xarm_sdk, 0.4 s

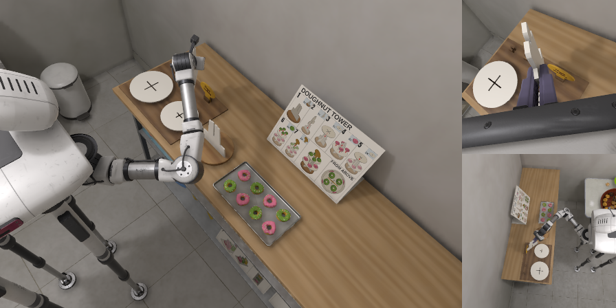R 799 117 320, 56 52 -64, 68 -74 0, 4. Base. Camera 184 -728 1247, 40 38 -84, 75 -66 6
arm.set_servo_cartesian([799.3, 116.6, 319.6, -179.6, -50.3, 42.3])
arm.set_gripper_position(33)
base.move(0.0, 0.0, 0.0)

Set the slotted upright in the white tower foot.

arm.set_servo_cartesian([762.4, 29.8, 358.3, -180.1, -50.1, 25.1])
arm.set_gripper_position(0)
